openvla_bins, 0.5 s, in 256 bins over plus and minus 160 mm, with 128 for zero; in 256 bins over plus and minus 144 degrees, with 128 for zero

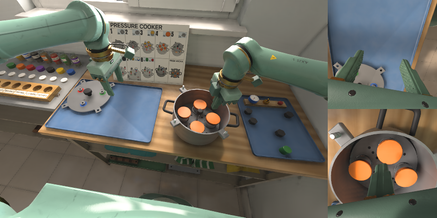R 201 -13 506, -1 59 81, 16 80 -58, 0. L -182 -89 485, 1 58 82, -26 79 -56, 66. Base. Head 8 54. Camera 1316, 0 -59 -81

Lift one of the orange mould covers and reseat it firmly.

103 104 167 128 101 91 0 128 128 128 128 128 128 154 128 128 128 128 128
